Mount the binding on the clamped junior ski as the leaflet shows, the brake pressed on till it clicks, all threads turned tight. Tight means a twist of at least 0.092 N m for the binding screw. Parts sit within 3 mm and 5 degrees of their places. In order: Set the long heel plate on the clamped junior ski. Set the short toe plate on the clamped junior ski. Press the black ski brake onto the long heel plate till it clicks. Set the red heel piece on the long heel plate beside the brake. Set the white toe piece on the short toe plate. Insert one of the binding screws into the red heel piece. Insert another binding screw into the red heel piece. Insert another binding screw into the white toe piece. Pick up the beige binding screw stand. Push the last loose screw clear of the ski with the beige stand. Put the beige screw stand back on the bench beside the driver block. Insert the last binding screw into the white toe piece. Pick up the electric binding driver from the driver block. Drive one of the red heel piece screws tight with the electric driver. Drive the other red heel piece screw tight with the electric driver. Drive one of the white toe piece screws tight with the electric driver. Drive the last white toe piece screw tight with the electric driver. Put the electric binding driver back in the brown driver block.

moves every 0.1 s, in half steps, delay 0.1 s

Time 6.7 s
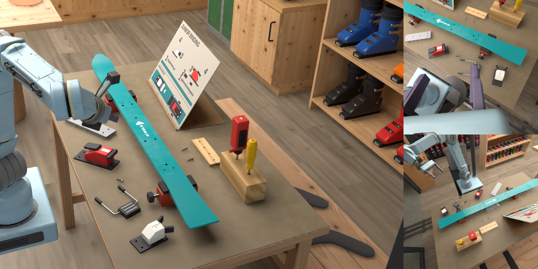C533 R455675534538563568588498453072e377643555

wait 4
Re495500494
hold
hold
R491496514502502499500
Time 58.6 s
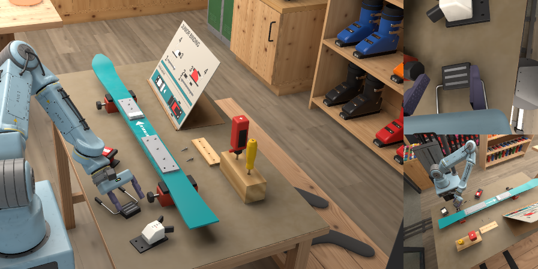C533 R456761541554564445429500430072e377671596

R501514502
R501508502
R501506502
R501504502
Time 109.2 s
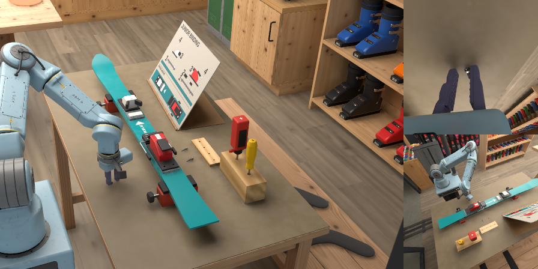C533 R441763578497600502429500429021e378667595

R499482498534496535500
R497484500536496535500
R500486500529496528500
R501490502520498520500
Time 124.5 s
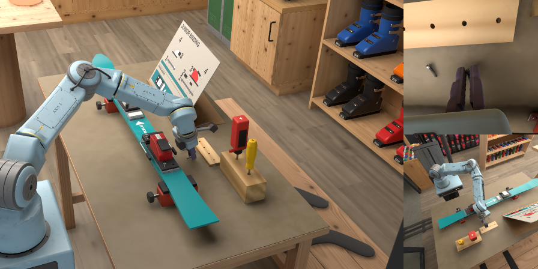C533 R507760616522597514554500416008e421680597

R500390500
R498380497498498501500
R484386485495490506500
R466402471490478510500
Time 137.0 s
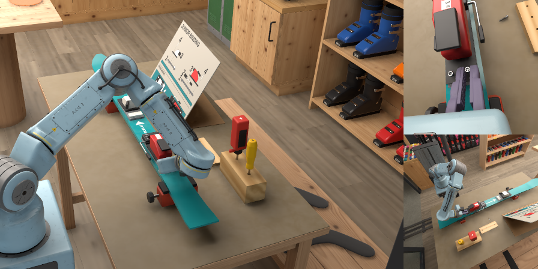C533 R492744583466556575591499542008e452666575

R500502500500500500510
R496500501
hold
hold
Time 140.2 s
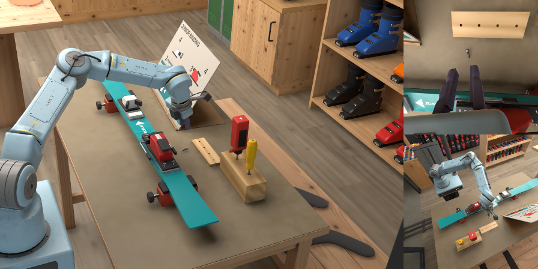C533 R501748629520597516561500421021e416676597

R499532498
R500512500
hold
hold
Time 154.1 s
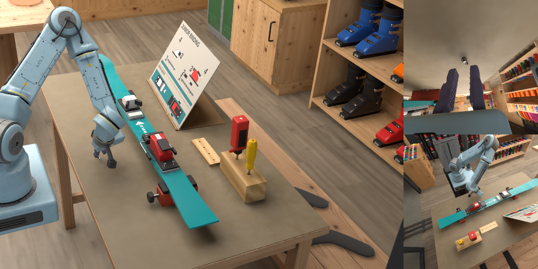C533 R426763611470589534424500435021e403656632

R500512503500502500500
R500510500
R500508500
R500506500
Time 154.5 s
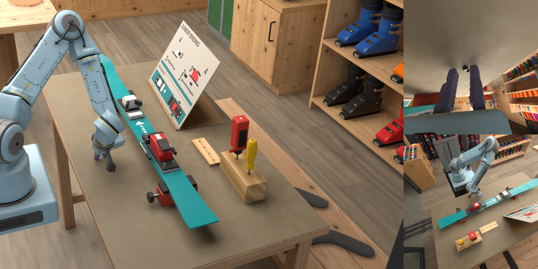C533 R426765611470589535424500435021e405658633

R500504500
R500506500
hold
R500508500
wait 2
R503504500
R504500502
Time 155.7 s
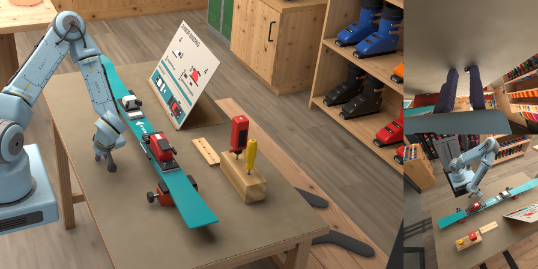C533 R426765611470589535424500436021e405658633

R500502500
hold
hold
hold
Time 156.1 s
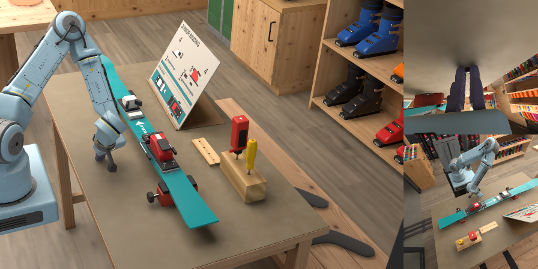C533 R427765611470589535424500436008e405658633

hold
hold
hold
R500484500
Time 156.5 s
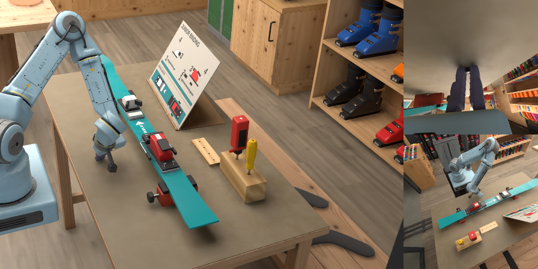C533 R427765611470589535424500436008e405658633

R501468504498498497500
R502458526489494488500
R501458552477490480500
R501464574467484470500e360466507
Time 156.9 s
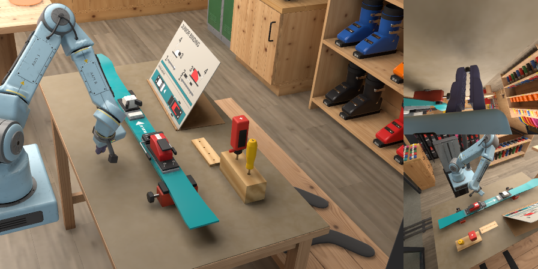C533 R427757617476594526426500432008e390651633

R504472589462482463500e358480504
R507472597462480459500
R506472598464480455500
R505470601464480452500e368564521
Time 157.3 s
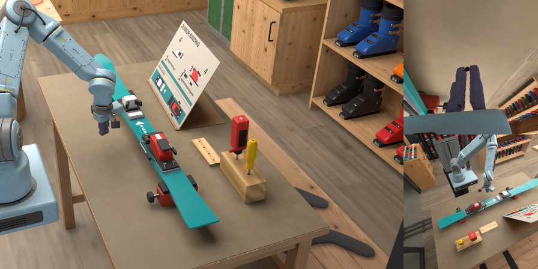C533 R428751636503600498437500423008e360652635

R507470602464480452500
R511470602467480452500
R508470601468480451500
R506468598472480449500e435610516
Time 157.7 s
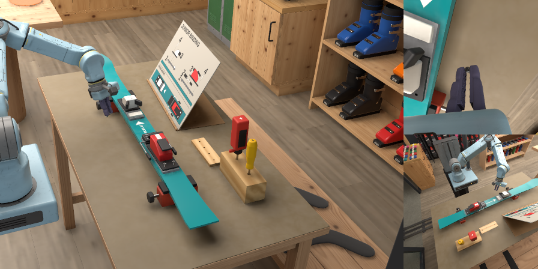C533 R430744658539589477449501414008e339672640

R506468595473480450500e458588511
R507470590476482455500e483566510
R510472580482484459500e497560512
R507480562485488466500e496556508
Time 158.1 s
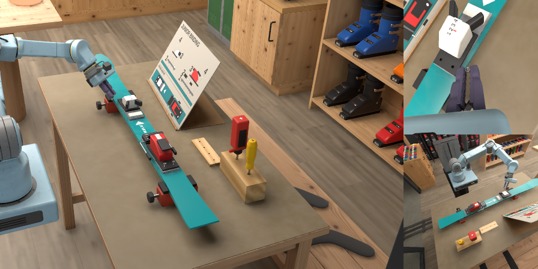C533 R432737678570566471461501408008e334688642

R503488540489492478500
R503494520494496489500
hold
R500500500
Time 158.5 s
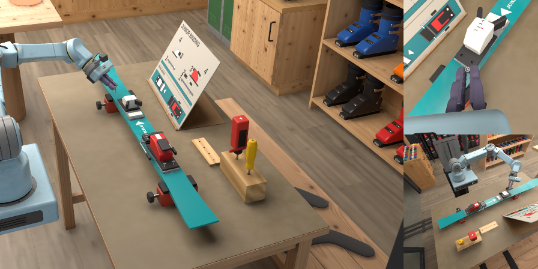C533 R432735683577557471465500406008e334694643

hold
R502502499
R515508494
R529516486
R531520484
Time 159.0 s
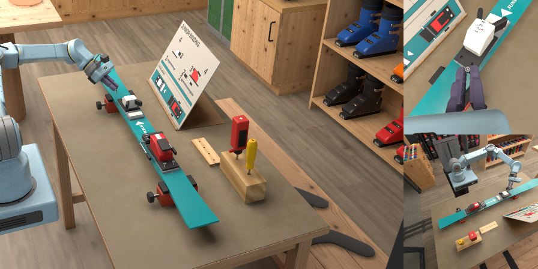C533 R436738681577557471465500406008e335695644

R523520488
R512518493e508506504
R506516498e507498502
R500514500e504502502
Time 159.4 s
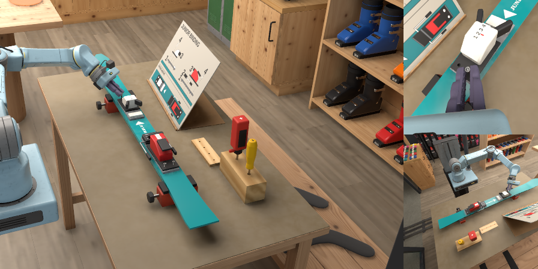C533 R438741680577557471465500406008e337696644

R500512500e500504500
hold
hold
hold
R500506500
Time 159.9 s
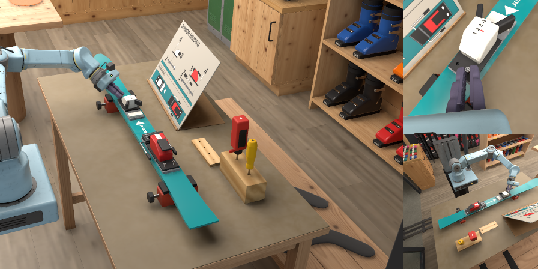C533 R438742680577557471465500406008e337697644

R500510500e503496500
R498510501
R500504500
R500504500
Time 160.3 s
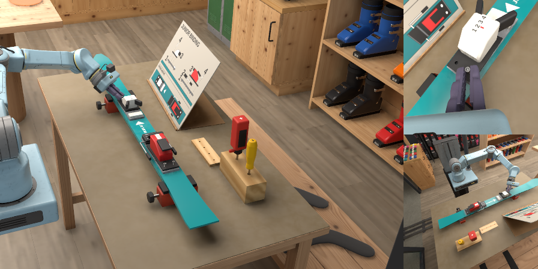C533 R438744680577557471465500406008e337696645

R500502500500500500510
hold
hold
hold
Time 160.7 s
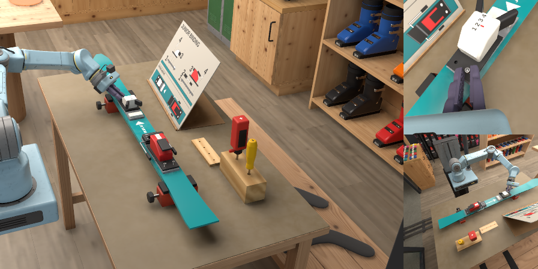C533 R438744680577557471465500406018e337697645

hold
R499500498
R499496496
R499480496
R500460497500500500509
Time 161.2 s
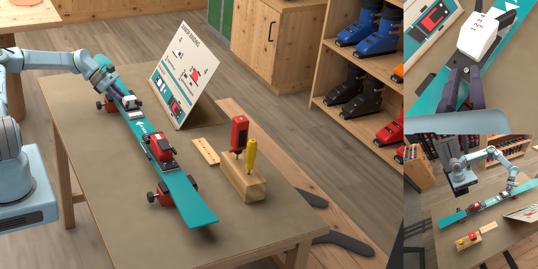C533 R438743680577557471465500406018e337695644

R510436493502502506500e512442496
R524426482508506517537e534408495
R550448463515512534500
R570480450520516547538
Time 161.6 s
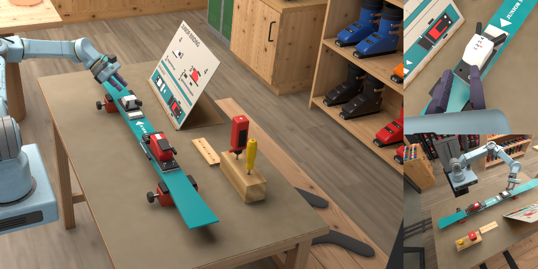C533 R443730675567568471461500408046e344678643

R586498441523518550500
R592502436524520545500e638414481
R598502431518520531500e633442481
R598502431510520517500e609476486
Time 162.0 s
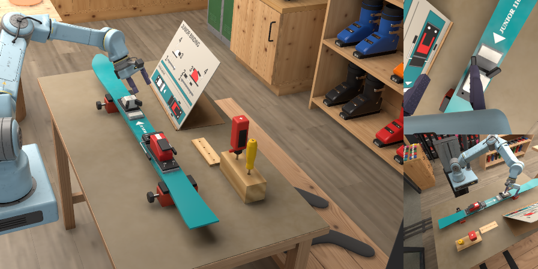C533 R460730664540588476449500414071e373661640

R598500431500522500500e584510499
R605498427488522484500e566536511
R606496425476520471500e550568523
R605498427467520462500e542594529
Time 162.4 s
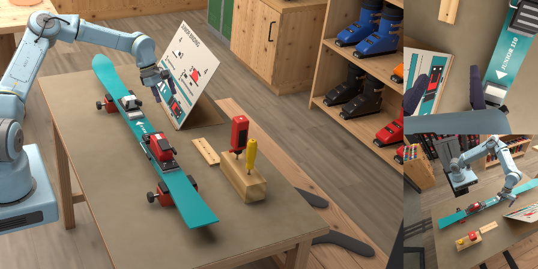C533 R482730648539586467436499423071e388668642

R595510434462518459500e537616530
R581526442462514459500e532630526
R554556462471510472500e522618516
R524576485486504485500e518574507
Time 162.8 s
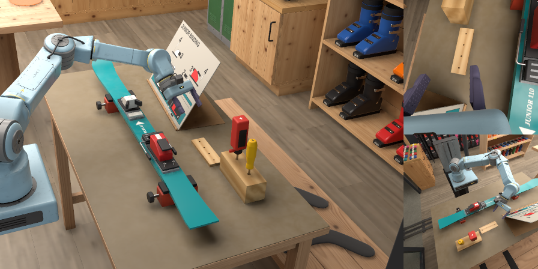C533 R502734634554561442427500432071e396692647

R506570495e511536502
R500548500498500497500e507514500
R500526503
hold
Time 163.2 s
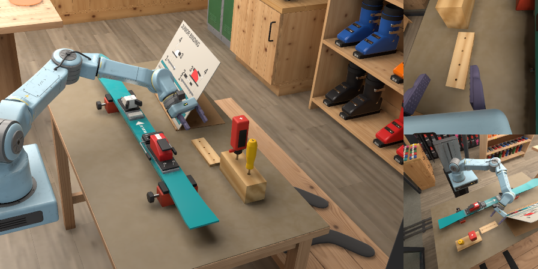C533 R503747633555556438426500433071e398697647

R500500500
hold
hold
hold
R508516501500498500500e512496496
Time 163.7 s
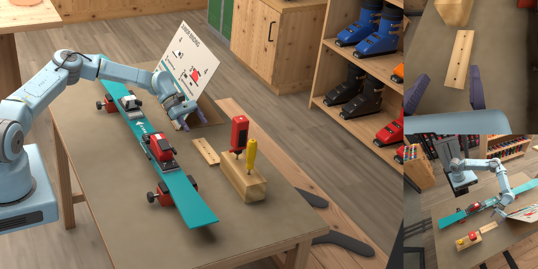C533 R503747633556556438426500433071e398697647

R516534505e527502492
R522550506e539506488
R521558504e542508486
R514554502e536508488
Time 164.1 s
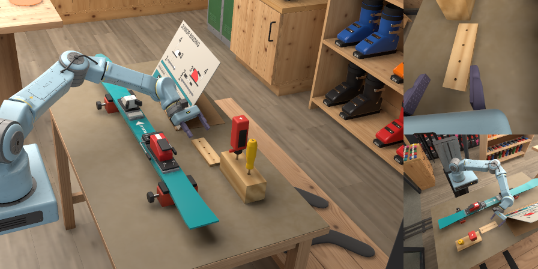C533 R507757634556556439426500432071e406698645

R507542502e521508492
R501526502e514502495
R500514500e505498496
R500508500
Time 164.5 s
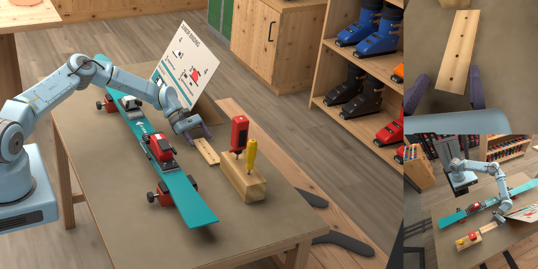C533 R508763634556556439426500432071e409699643

R500506500
R500506500
R500504500500500500487
R504502505e506494495
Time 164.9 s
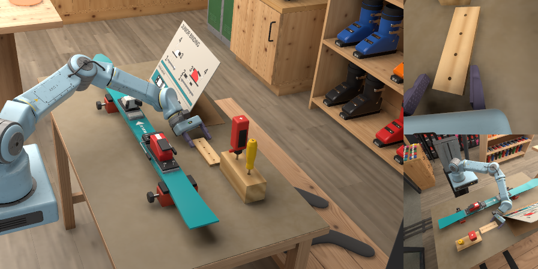C533 R508764635556556439426500432065e409700643

R508500507500500500460
R506498505500500500460
R502500503500500500490
R501500502500498500490
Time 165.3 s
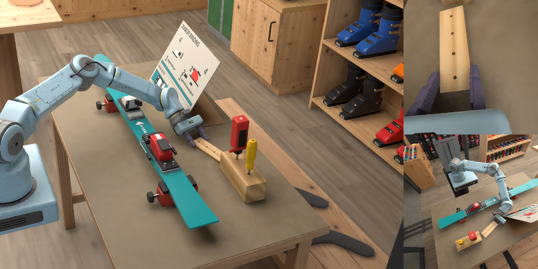C533 R509764636556556439426500432049e411700643

R503500500500500500490
R500500500
hold
hold
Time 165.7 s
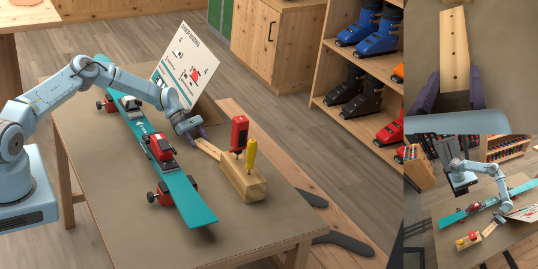C533 R509764636556556439426500432049e411700643

hold
R500484500
R500462500e488484504
R500436500e479484508
R500418500e473476508
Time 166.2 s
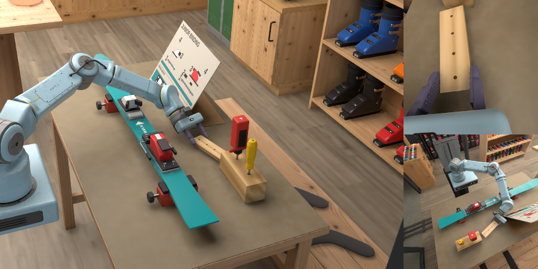C533 R509759636556556439426500432049e409697643

R498400501
R494388495
R475390486e460436503
R453406478e438440507
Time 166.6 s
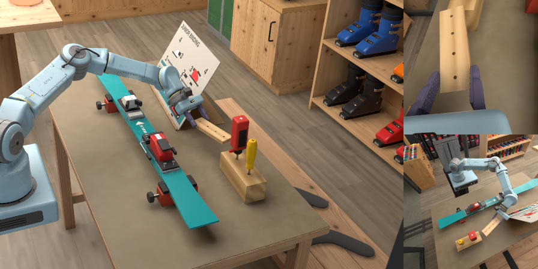C533 R508737635556556439427500432049e402685644

R437434472
R432464469
R444488475498500501500e434492509
R460496483e456504508
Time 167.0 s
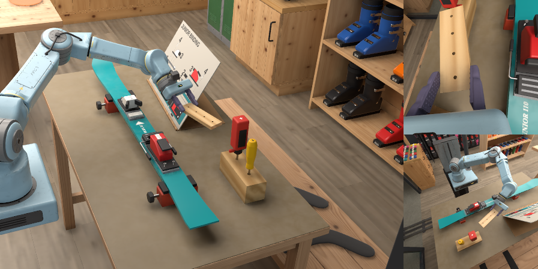C533 R495725629556556439427500432049e387678646

R480500490
hold
hold
hold
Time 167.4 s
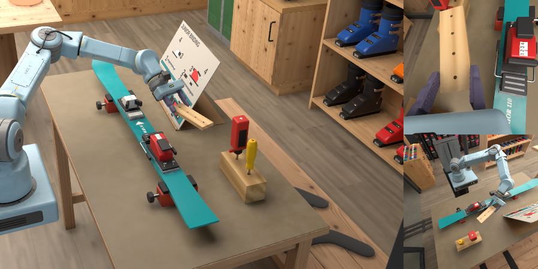C533 R491724627556556439427500432049e384678646

B500499500
B500493500
B500483500
B500471500
B500461500
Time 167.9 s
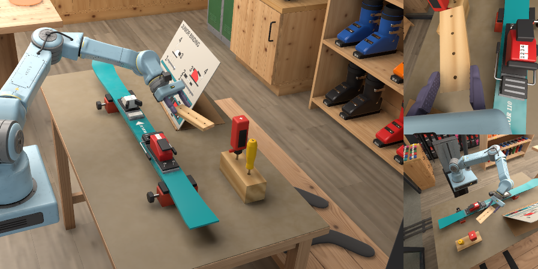C533 R493724623556556439427500432049e387678640

B500451500
B500444500
B500439500
B500437499
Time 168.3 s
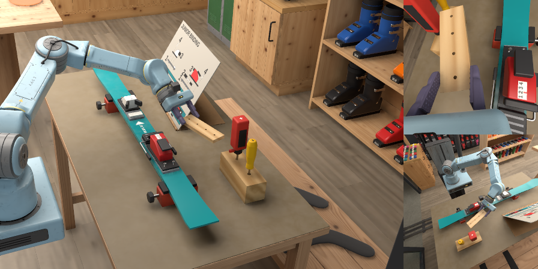C533 R502724603556556439427500432049e396678619

B499438499
B499441500
B501444500
B501451500
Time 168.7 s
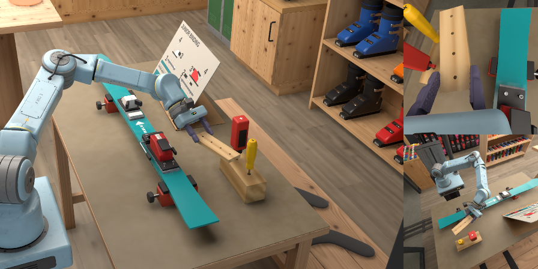C533 R513724579556556439427500432049e407678595

B499460500
B499470500
B500482500
B501493500
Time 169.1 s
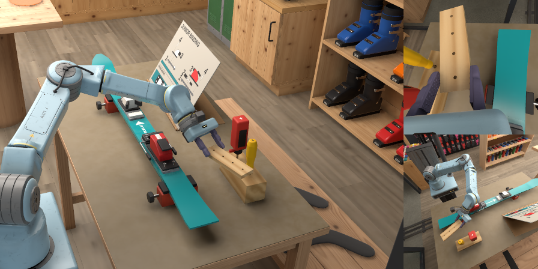C533 R520724564556556439427500432049e413678583

hold
hold
hold
R500500500
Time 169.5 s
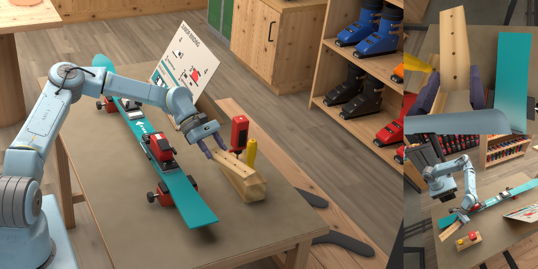C533 R520724564556556439427500432049e413678583

hold
hold
R500486500
R499468498
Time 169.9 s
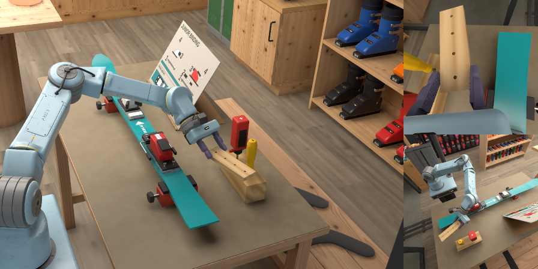C533 R521722564556556439427499432049e413678582

R495446496
R488434494
R466428485e460468493
R446426475e441466492
